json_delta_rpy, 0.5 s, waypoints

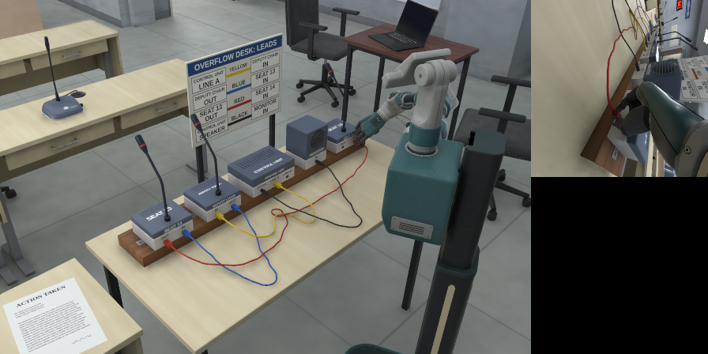R 340 -680 65, 52 -19 -84, 32 95 -1, 1, tips 17 36 124, 16 60 126, 7 45 62, -10 43 56, -22 42 51. Base. Camera -39 1213 1128, 32 -77 -55, -92 -39 0

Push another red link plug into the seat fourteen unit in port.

{"arm": {"position": {"x": 11.7, "y": -3.2, "z": -0.4}, "rotation": {"roll": -0.2, "pitch": -0.8, "yaw": 0.5}, "grip": 0.00, "thumb": {"thumb_x": 3.0, "thumb_y": 35.8, "thumb_z": -19.6}, "index": {"index_x": 7.8, "index_y": -38.6, "index_z": -22.2}, "middle": {"middle_x": 0.0, "middle_y": 0.1, "middle_z": 0.0}, "ring": {"ring_x": -0.4, "ring_y": 0.4, "ring_z": 0.4}, "little": {"little_x": 0.4, "little_y": 0.0, "little_z": 0.0}}, "base": {"forward": 0.0, "left": -0.6, "turn_left": 0.0}}
